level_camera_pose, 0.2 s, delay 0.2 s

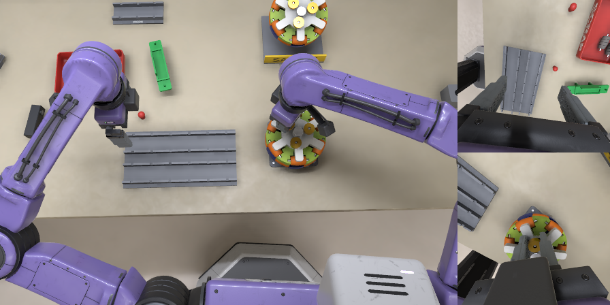R 134 866 333, 0 100 0, 62 0 79, 24. L -215 786 306, 0 100 0, -3 0 100, 94. Base. Camera 963, 0 96 29, 100 0 0
R533717333500600500562500579024 L446696326500600500497500600094 B500500500

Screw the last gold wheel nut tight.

R535717334500600500600500501021
